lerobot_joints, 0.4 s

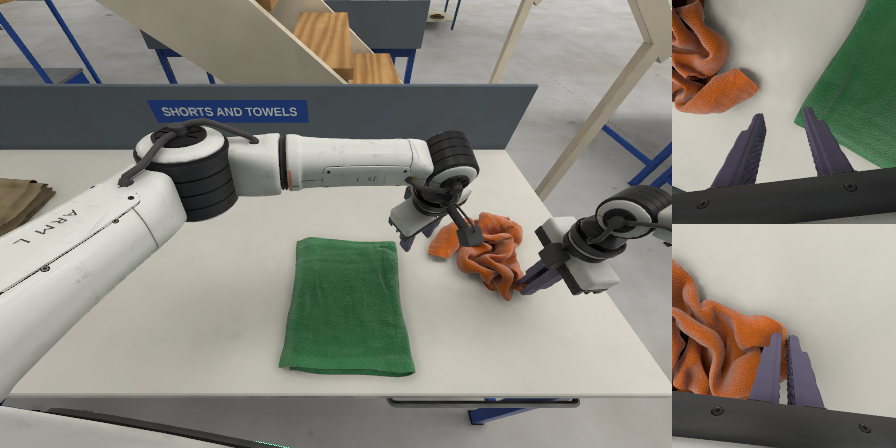R joints 97 56 -123 93 -90 57 113, 491 -349 832, 9 2 -100, -97 -22 -10, 8. L joints 82 -4 -92 71 -113 78 -63, 528 -102 907, 30 -7 -95, -60 76 -24, 45. Torso joints 395. Base. Head 9 49. Camera 148 12 1361, 65 10 -75, 15 -99 0
{"right_j1.pos": 96.5, "right_j2.pos": 56.1, "right_j3.pos": -123.2, "right_j4.pos": 92.6, "right_j5.pos": -89.8, "right_j6.pos": 57.0, "right_j7.pos": 113.0, "right_grip.pos": 6, "left_j1.pos": 82.4, "left_j2.pos": -4.0, "left_j3.pos": -92.4, "left_j4.pos": 70.7, "left_j5.pos": -112.6, "left_j6.pos": 77.9, "left_j7.pos": -62.8, "left_grip.pos": 35, "t1.pos": 394.6, "forward.pos": 0.0, "left.pos": 0.0, "turn_left.pos": 0.0, "pan.pos": 8.7, "tilt.pos": 48.7}

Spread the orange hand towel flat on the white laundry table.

{"right_j1.pos": 101.9, "right_j2.pos": 57.4, "right_j3.pos": -121.4, "right_j4.pos": 95.5, "right_j5.pos": -88.8, "right_j6.pos": 64.2, "right_j7.pos": 112.2, "right_grip.pos": 5, "left_j1.pos": 82.4, "left_j2.pos": -3.9, "left_j3.pos": -90.3, "left_j4.pos": 68.4, "left_j5.pos": -109.4, "left_j6.pos": 78.5, "left_j7.pos": -64.8, "left_grip.pos": 35, "t1.pos": 394.8, "forward.pos": -0.1, "left.pos": 0.0, "turn_left.pos": 0.0, "pan.pos": 8.6, "tilt.pos": 48.7}
